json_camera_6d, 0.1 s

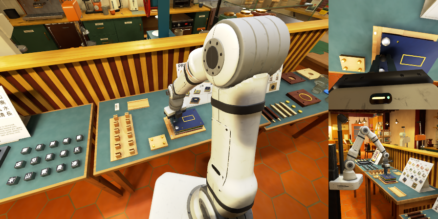R 58 64 744, 0 66 76, 88 -37 31, 19. Base. Head 9 49. Camera 667, 0 -66 -75
{"arm": {"position": [0.058, 0.064, 0.744], "rotation": [-0.482, -0.661, 0.575, 0.876, -0.366, 0.314], "gripper": 0.019}, "base": [0.000, 0.000, 0.000], "head": [0.156, 0.855]}

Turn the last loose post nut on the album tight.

{"arm": {"position": [0.058, 0.064, 0.745], "rotation": [-0.478, -0.662, 0.578, 0.879, -0.362, 0.312], "gripper": 0.000}, "base": [0.000, 0.000, 0.000], "head": [0.155, 0.855]}
